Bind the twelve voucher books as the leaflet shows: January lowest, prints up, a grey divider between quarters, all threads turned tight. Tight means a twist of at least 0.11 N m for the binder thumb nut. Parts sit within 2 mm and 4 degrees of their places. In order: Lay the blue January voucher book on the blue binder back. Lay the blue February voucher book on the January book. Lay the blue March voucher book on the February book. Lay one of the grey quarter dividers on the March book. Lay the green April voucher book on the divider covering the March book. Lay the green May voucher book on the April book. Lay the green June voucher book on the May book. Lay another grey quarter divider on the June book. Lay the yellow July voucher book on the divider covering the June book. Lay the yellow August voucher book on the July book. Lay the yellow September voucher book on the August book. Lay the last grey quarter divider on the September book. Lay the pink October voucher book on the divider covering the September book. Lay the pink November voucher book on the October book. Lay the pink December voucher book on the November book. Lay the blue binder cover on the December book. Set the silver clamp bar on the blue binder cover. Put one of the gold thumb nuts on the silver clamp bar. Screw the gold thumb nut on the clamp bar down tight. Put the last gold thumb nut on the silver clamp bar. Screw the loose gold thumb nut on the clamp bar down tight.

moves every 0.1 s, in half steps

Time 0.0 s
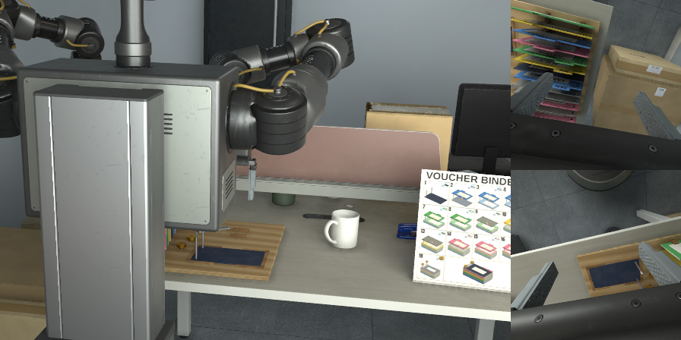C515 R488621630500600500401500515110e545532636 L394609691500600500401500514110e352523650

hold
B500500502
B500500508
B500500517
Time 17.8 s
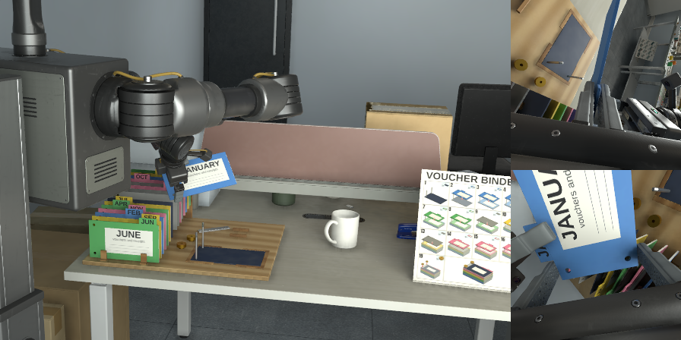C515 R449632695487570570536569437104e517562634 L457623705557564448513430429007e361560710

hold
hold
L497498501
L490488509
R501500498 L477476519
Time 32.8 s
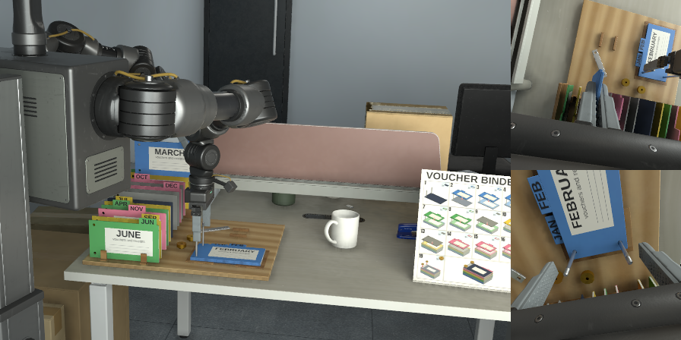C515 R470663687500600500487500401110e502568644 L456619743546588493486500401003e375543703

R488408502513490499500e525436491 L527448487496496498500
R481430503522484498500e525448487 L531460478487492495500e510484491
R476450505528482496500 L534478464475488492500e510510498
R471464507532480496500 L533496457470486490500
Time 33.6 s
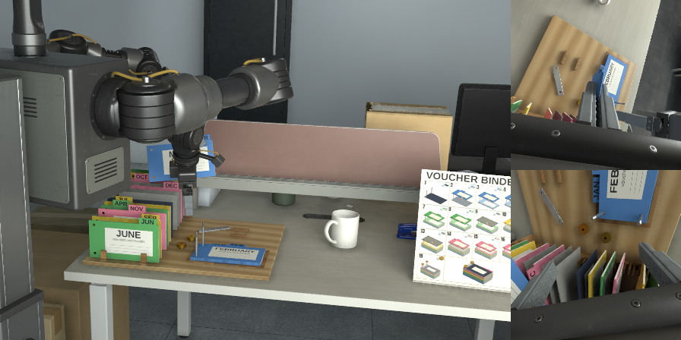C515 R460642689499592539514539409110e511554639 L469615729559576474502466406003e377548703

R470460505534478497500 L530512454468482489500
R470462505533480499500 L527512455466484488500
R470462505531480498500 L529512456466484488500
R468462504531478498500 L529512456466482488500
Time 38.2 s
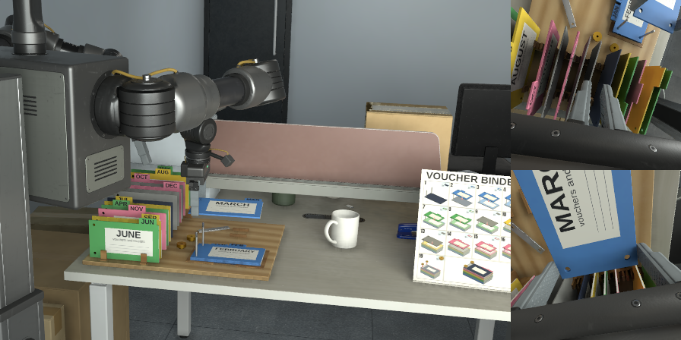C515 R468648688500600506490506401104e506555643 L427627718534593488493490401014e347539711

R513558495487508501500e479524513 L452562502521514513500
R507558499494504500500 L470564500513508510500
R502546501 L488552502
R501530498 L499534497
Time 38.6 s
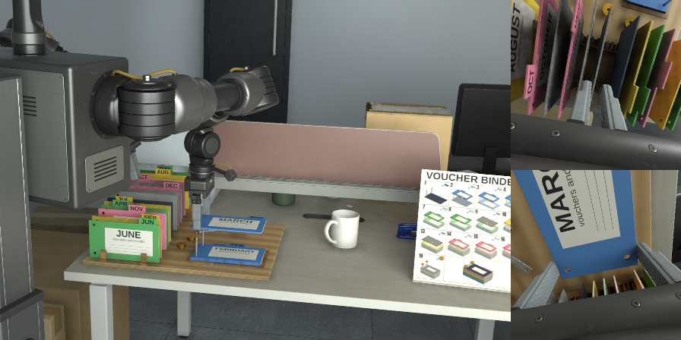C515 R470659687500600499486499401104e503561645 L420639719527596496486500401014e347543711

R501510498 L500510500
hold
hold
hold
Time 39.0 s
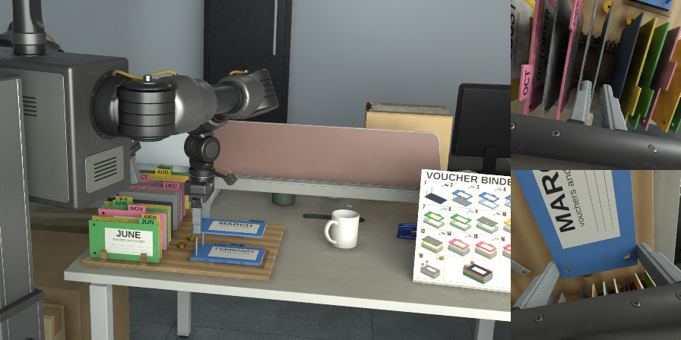C515 R470660687500600500486500401104e503562645 L420640718527596496486500401014e347544711

R499504502 L500514500
R499510502 L503528499
R500514500 L501542498
R500514500 L502542501501500498500
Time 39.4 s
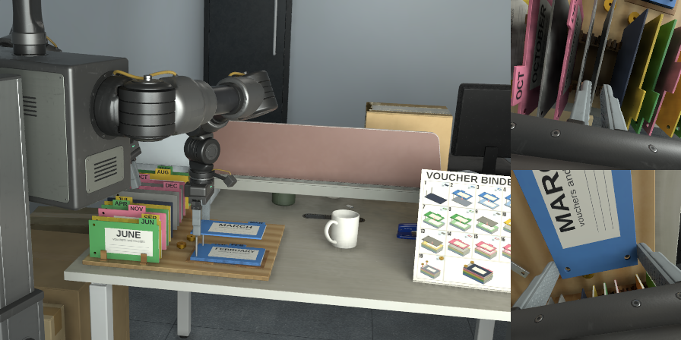C515 R470662687500600499486499401104e502563645 L421644718527596496487500401014e348548712

R500514500 L500540500
R498514499 L500530500501500498486
R501512498 L499518497
R501510498 L500506500500500500500
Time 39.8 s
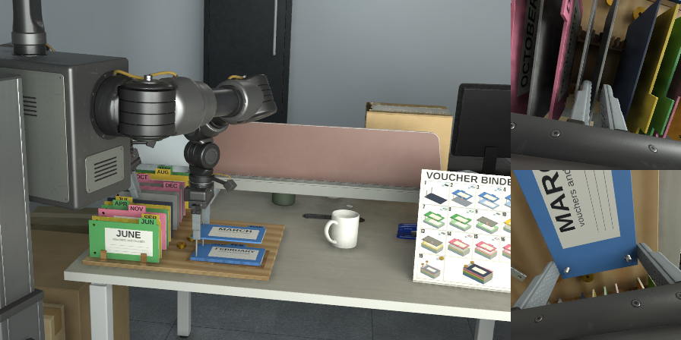C515 R470665687500600499486499401104e502565645 L421651719528596496486500401014e349552712

L500500500
R500502500
hold
hold
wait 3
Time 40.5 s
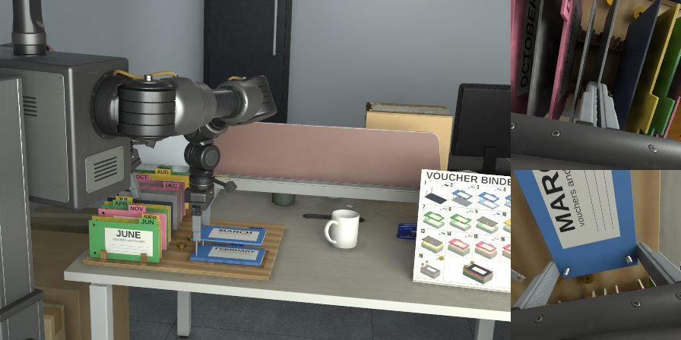C515 R470666687500600500486500401104e502566645 L421652719528596496486500401002e349552712

R500514500 L500484500
R500530500 L500468500
R501548498 L501454498
R501552498 L503450497
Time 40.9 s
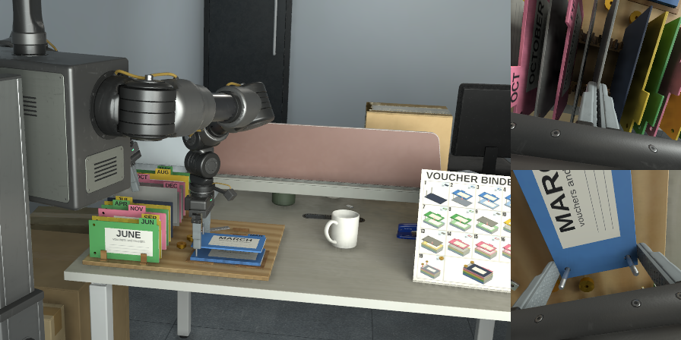C515 R470673687500600499486499401104e501570645 L421645718528596497487500401002e348549712

R498546499 L505448498
R500530500501502498510 L509448499
R500514500 L514450497
R500500500 L519452497
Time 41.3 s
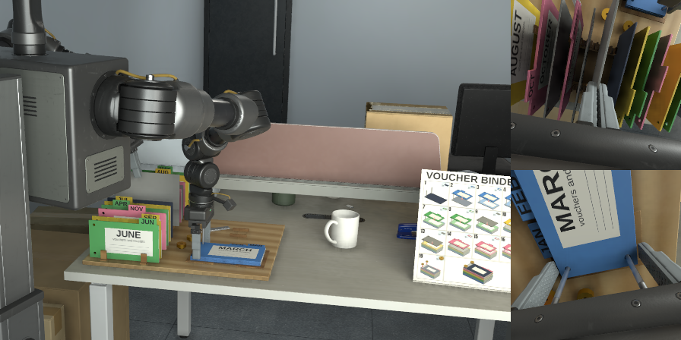C515 R470678687500600499485499401110e499575645 L423635718528596496486500401002e348542711

R500480500 L521452496
R500456500 L521452496
R500426500e519444497 L520450498
R499404497502498501500e523428497 L519452497
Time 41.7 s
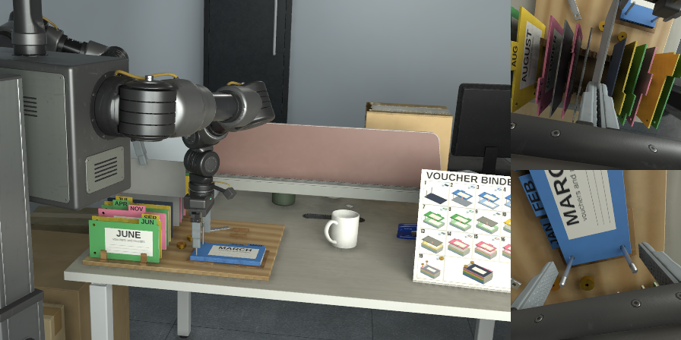C515 R470668687500600500486500401110e501569645 L427625718527596496486500401002e350536709

R496398490506494500500 L523450497498500499500
R491406479513490499500 L529450493494498498500
R488424467522486498500 L536460487486492496500
R486442462528482496500 L540478482477488493500
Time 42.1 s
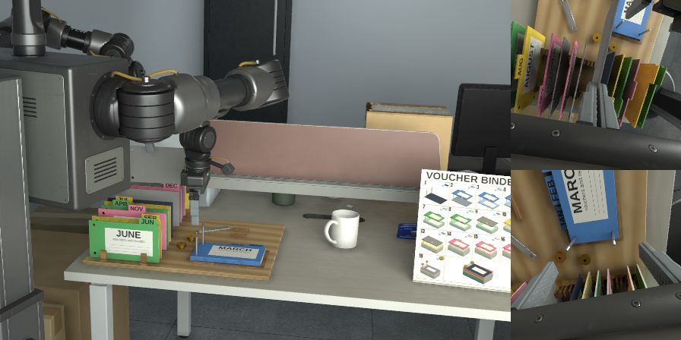C515 R468650682501599512493512401110e509556641 L433616716529595491490494401002e354532707

R482452464532478496500 L543496481470486490500
R479456472532478496500 L539508484468484489500
R473458487531478498500 L537514483466482488500
R470460500531478498500 L538516481466482488500
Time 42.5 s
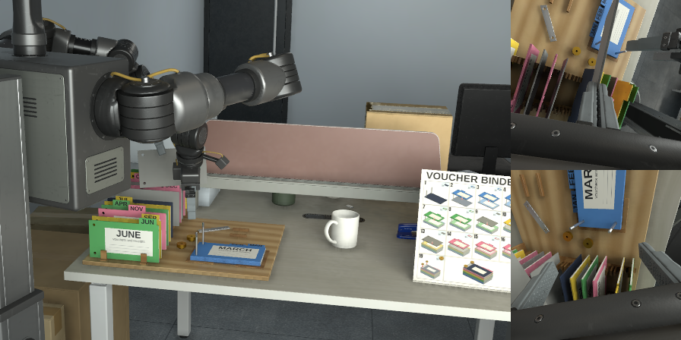C515 R463641678500594534509534407110e515551635 L441618712539588474500472404002e356540709

R467464517531478498500e501488498 L538514481466482488500
R465468527532478496500 L540514482466482488500
R462470534534478497500 L540514482466482488500
R460470538534478497500 L537514483466482488500
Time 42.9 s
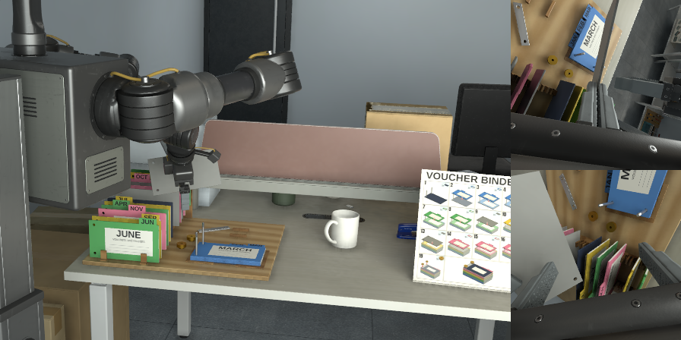C515 R456634683495584555524554419110e515550635 L449621708549577459508449414002e357551710

R463470537531478498500 L537510483468484489500
R464470535531480498500 L537510483470484490500
R471474529525484497500 L532508485473486491500
R481482520518488499500 L522508490481490494500
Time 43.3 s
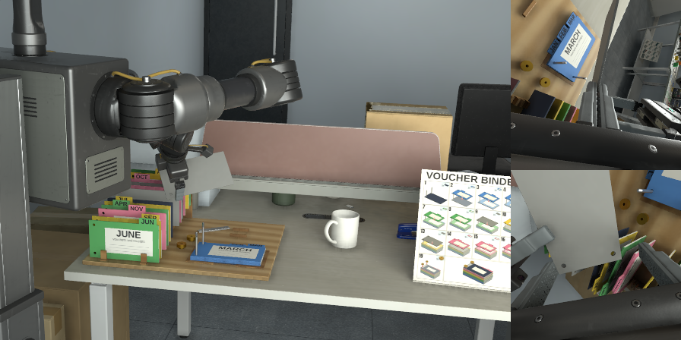C515 R450629690489572569535568435110e516554635 L456623705559564450513432427002e358562710

R489490511511494500500 L510504496
L503500499496498498500
hold
R500498500500500500500
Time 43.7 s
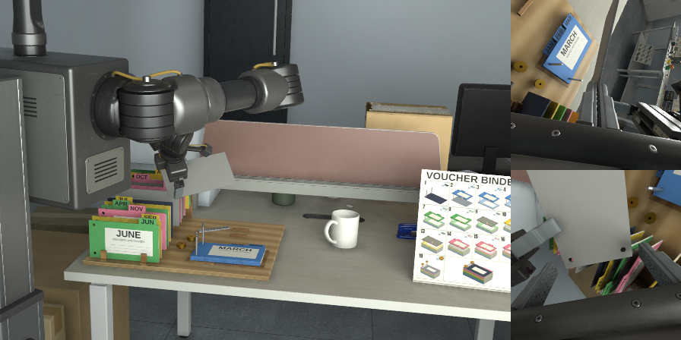C515 R449628691487570571535570438110e517556634 L457623705560562449513430430002e358565710

hold
R500506506 L500500500
R496518516498500499500
R496522520
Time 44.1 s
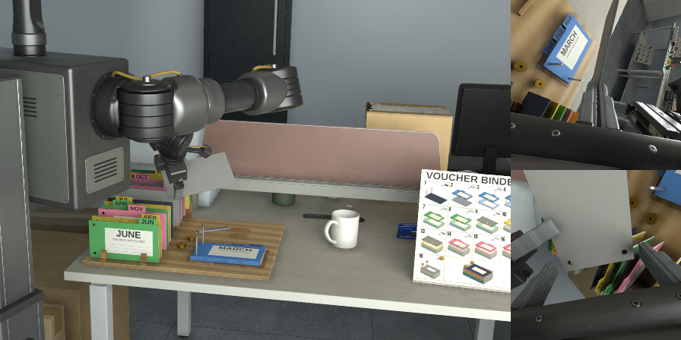C515 R448630693488570570536569437110e517558635 L457623705560562449513430430002e358565710

R497518518
R497512512
R498506506
hold
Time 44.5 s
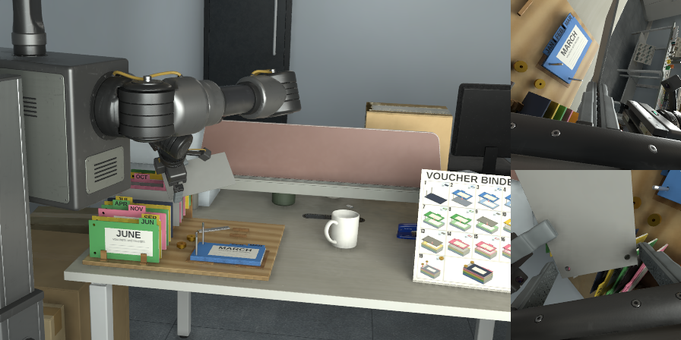C515 R448632695488570570536569437110e516560635 L457623705560562449513430430002e358564710

hold
R500500500
R500500500500500500485
hold
R500500500
hold
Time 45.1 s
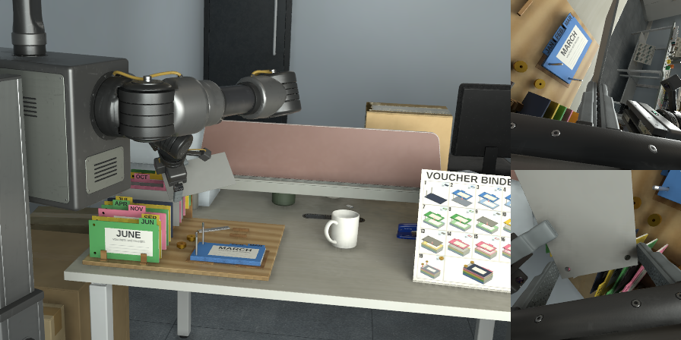C515 R448632695488570570536569437104e516561635 L457623705560562449513430430002e358564710

hold
hold
L500500500500500500512
hold
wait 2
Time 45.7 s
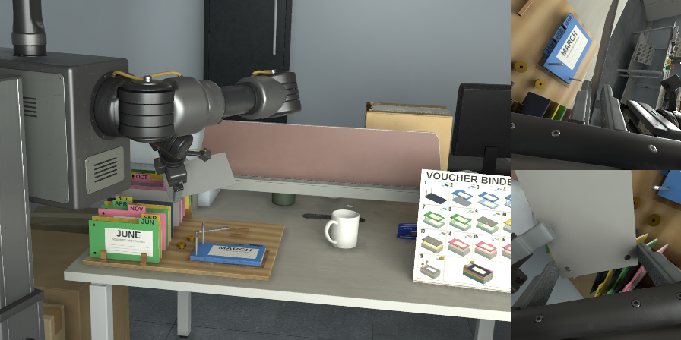C515 R448632695488570570536569437104e516561635 L457623705560562449513430430014e358564710

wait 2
L495494502
L485484511
R503502499497502501500e495486502 L474474520
R508506497491506501500e490480509 L465466527
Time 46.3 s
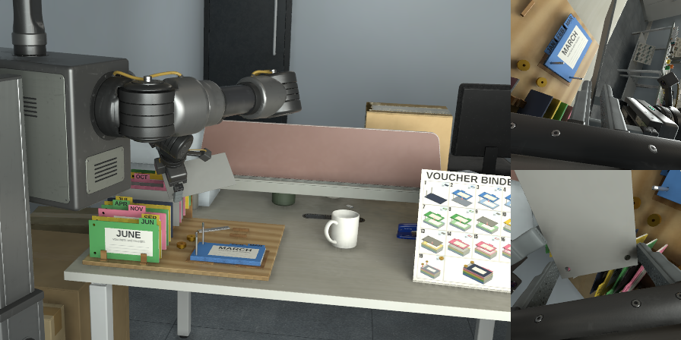C515 R448632695488570570536569437104e516560635 L455621707560562450513430430014e356563711

R516512494482512501500 L459470526508504501500
R525518491473518502500 L450484520517510505500
R532524490468522504500 L446498514527514507500
R535524489466522503500 L449512507531516509500
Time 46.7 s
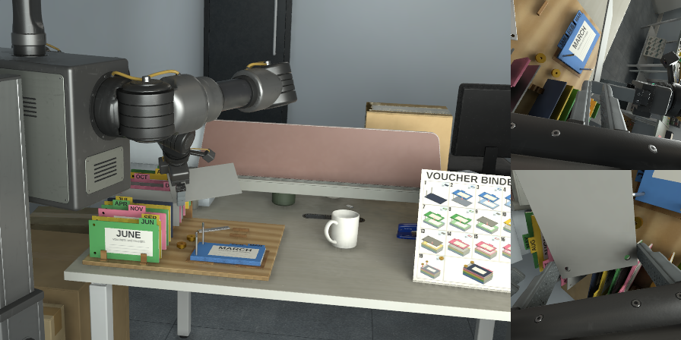C515 R453636694493581558526558423104e513556638 L445617712556569453511439422014e350555712

R533524488466522503500 L457518499533516509500e480458500
R533522488466522503500 L465522490533516509500
R533524488466524503500 L473522482533516509500
R531522487467522501500 L483524473533516509500
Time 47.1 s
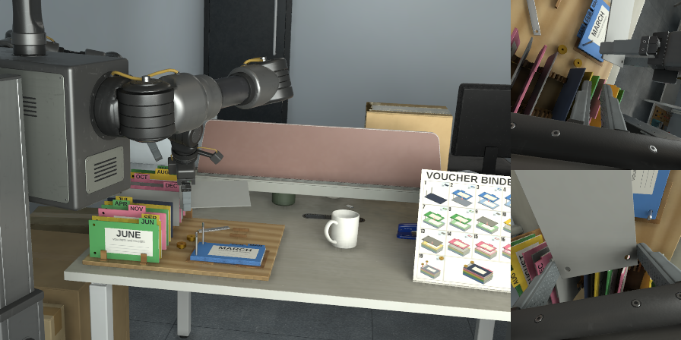C515 R460641691499593538511538408104e511554639 L437621710546582465504459409014e347548712

R531522487465522501500 L494526463533516509500
R532522485464522502500 L502528453533516509500
R532524485466522503500 L506532448532516511500
R530526486468522504500 L512530446533516509500
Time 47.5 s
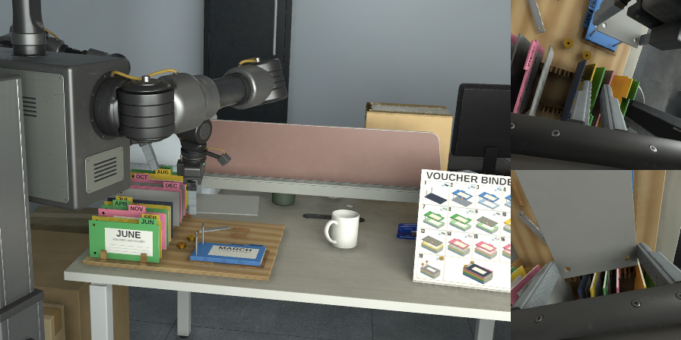C515 R465645689501599517497517401104e508555642 L437626703539590479497478402014e352544711

R524534488473518502500 L513540449531516509500
R518550492482512501500 L508560454527514509500
R508560497491506501500 L505570467517508505500
R503556499 L504562486508504501500
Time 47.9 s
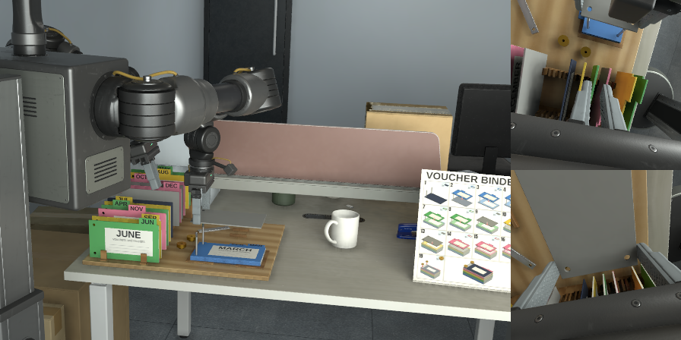C515 R470655687500600500486500401104e504562644 L439638692531595495487499401014e362546709

R500540500 L502542496
L500518500e507508499
R500502500501500498500
hold
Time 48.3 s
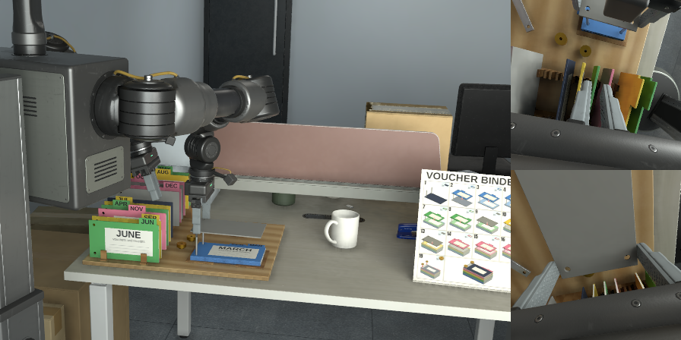C515 R470660687500600500486500401104e504565644 L439643692531595496486500401014e364550708

hold
R500504500 L498514499
R500510500501498498500 L498528499
R500514500 L498540499501500503500
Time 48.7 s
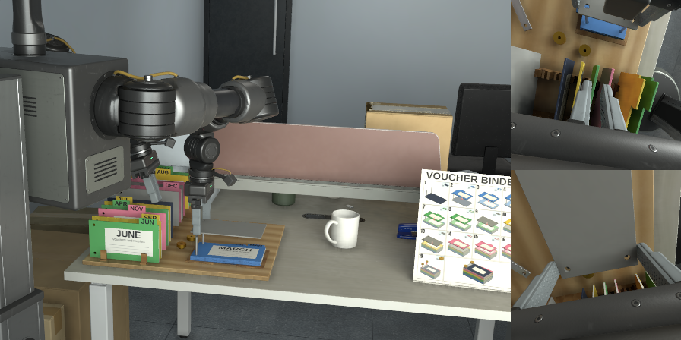C515 R470661687500600500486500401104e503566644 L439645692531595495486500401014e364552709

R500514500 L499542502
R500514500e494502504 L500540500
R500514500 L500530500500500500486
R500512500 L500518500
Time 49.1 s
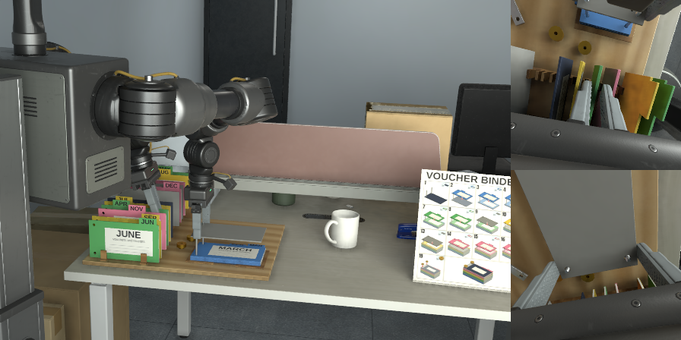C515 R470664687501600500486500401104e502567645 L439654692530595496486500401014e366557708

R498510499
R500506500
hold
hold
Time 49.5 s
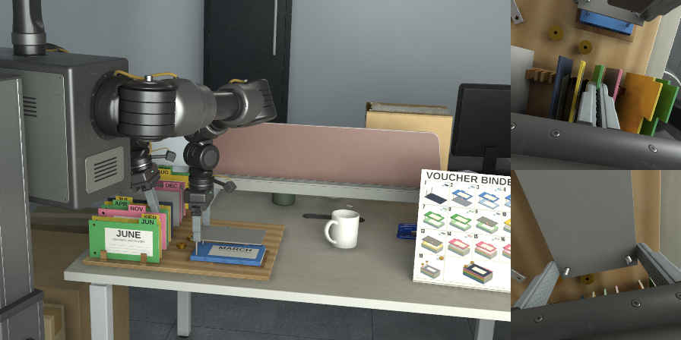C515 R470666687501600500486500401104e502568645 L439654692530595496486500401003e366558708

hold
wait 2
R500526500 L500480500
R500550500 L500458500
R499560497 L500434500
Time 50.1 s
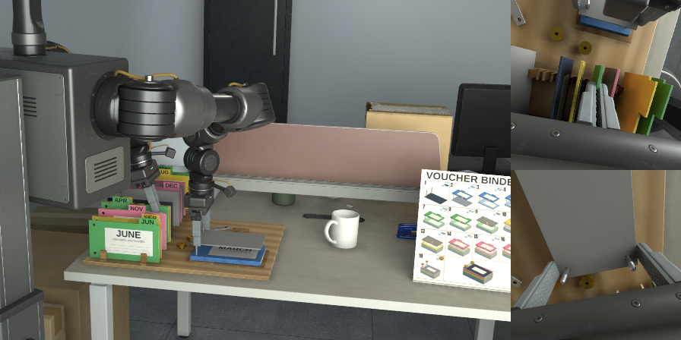C515 R470671687501600500486500401104e501571645 L439651692531595496486500401003e365555708

R501546498500500500510 L498422499
R501526498 L498414499
R500506500 L498414499e487434495
R498482499 L498414499e486434492
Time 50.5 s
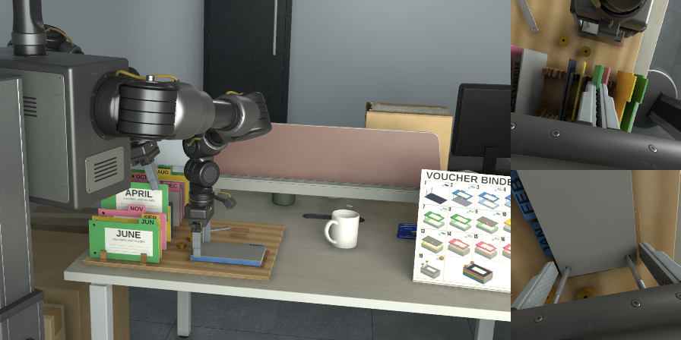C515 R470677687501600500486500401110e500576645 L439636692531595496486500401003e363543708

R498458499 L496416500e484438491
R500426500 L497414501498500499500e480438490
R500404500 L498416504496498498500e480446490
R499400497507494499500 L503434514487494495500
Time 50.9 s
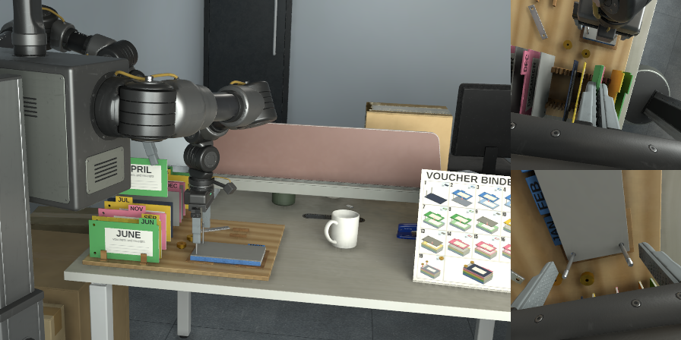C515 R470664687501600500486500401110e503567644 L438617693531595495487499401003e359531706

R499412493516488498500 L512458524477488493500
R497432492522484498500 L517488533469484491500
R498448490527482498500e546460467 L520506536467484491500
R496456490531480498500 L519516538468484489500
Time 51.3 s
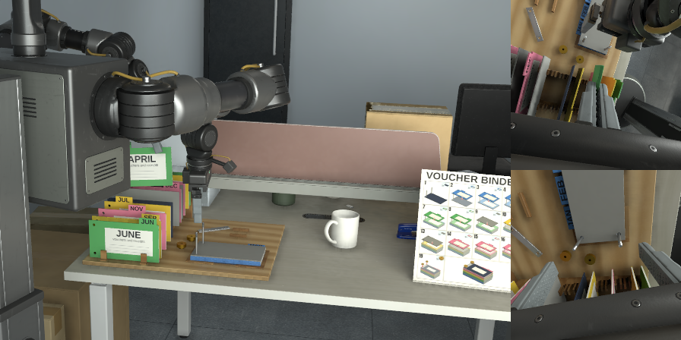C515 R469649685502599515496515401110e511557639 L441613698537591480496481402003e354535708

R495456487534478497500 L521516539468482489500
R491454490534478497500 L520514536466482488500
R489456491531478498500 L520514536466482488500
R481458499531478498500 L528514536468482489500
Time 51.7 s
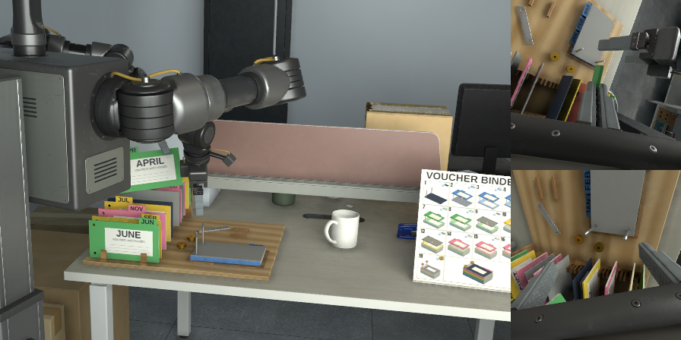C515 R468640683500593538512538408110e519553633 L445616706548581465505458409003e352546711

R470462505531480498500 L542514535468482489500
R457466515532480496500 L569512527470484490500
R448470520531478498500 L592510519472486490500
R442472526531478498500e489514515 L609508509478488491500
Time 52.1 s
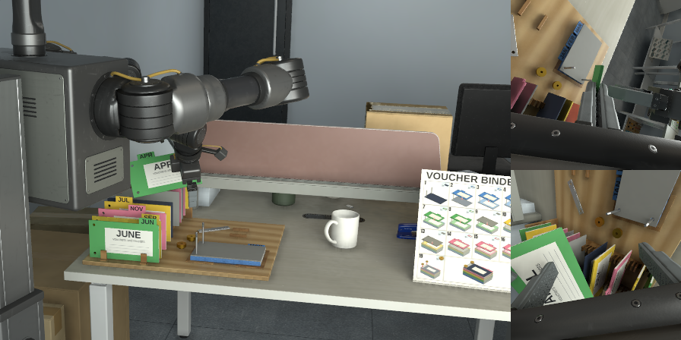C515 R460633686494582557526556421110e520553632 L458618712558568454511439422003e362556709

R441474527531480498500e485516515 L610506502483490493500
R450478522525484497500 L590504498489492495500
R463484515518488499500 L564504498493494497500
R477492508 L535500499
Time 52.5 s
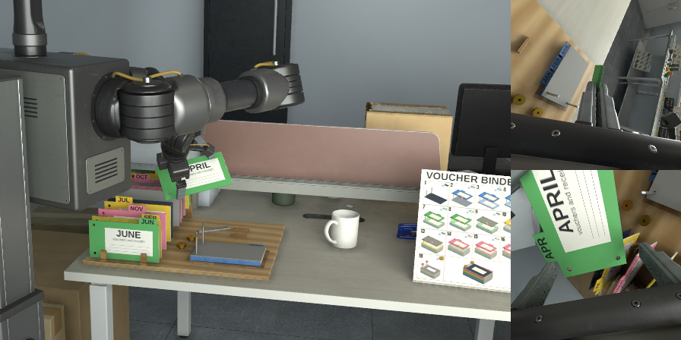C515 R451628690489572569534568435110e517556634 L475619712562561452512431428003e382562701

R492498503504498500500
hold
hold
hold
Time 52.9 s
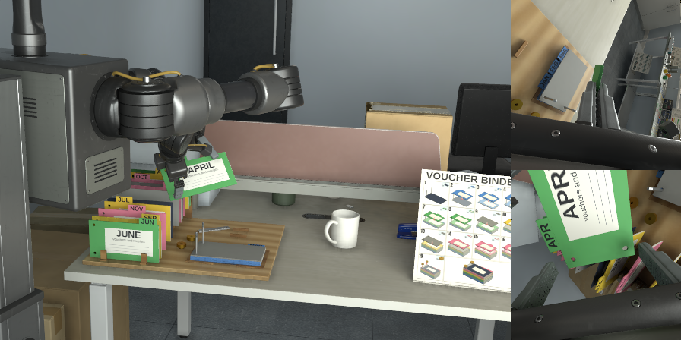C515 R449628691488570571536570438110e517557634 L477619712563561452512431429003e384562700

R499514508
R499526517
R499526519
R498516514501498498500
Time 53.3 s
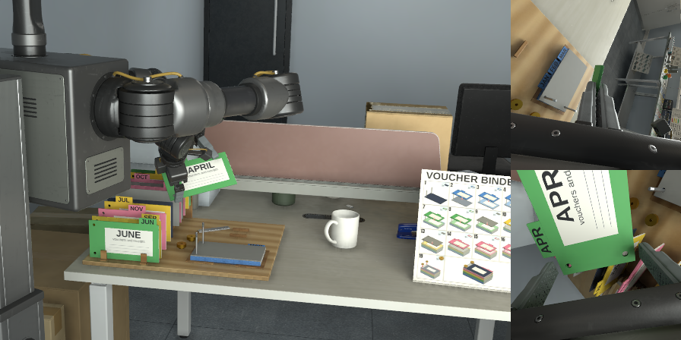C515 R449632693488570571536569438110e518562634 L478619712563561452512431429003e384562700

R498508510
hold
R499500502
hold
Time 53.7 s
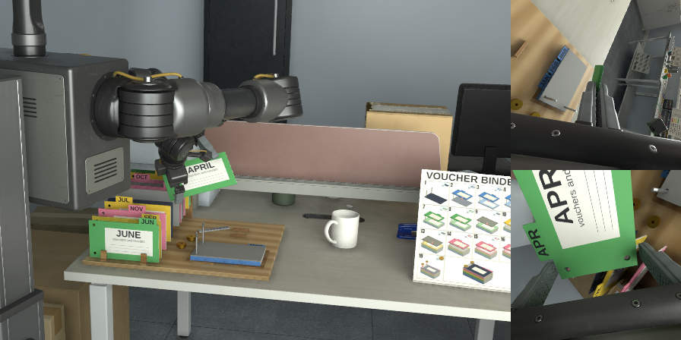C515 R449633695488570571537569438110e517563634 L477619712563561452512431429003e384562700

R500500500500500500485
hold
hold
hold
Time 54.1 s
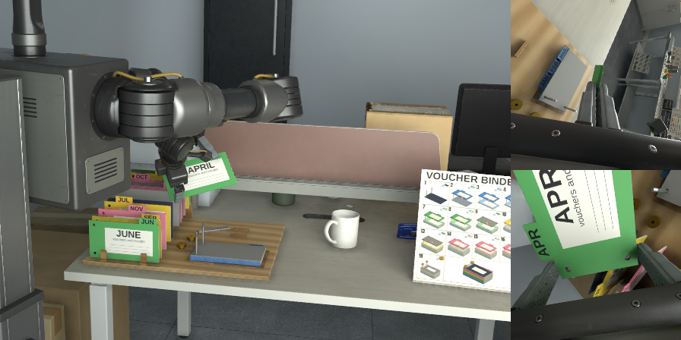C515 R449633695488570571537569438104e517563634 L478619712563561452512431429003e384562700

L500500500499500502511
hold
hold
R498500499500500500500 L498498499500500500500
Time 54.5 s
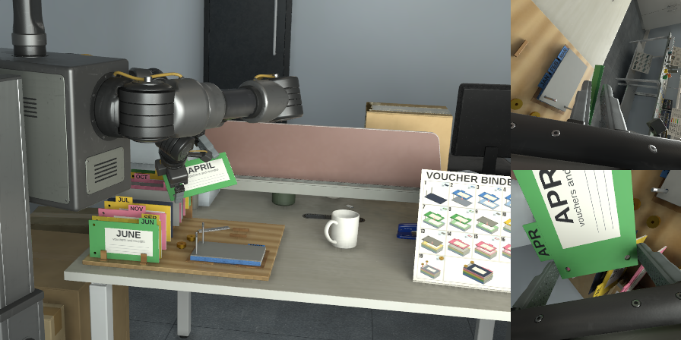C515 R449633695487570571537569438104e518563634 L478619712563561452513431429014e384562700

hold
hold
L494494504
L481482514
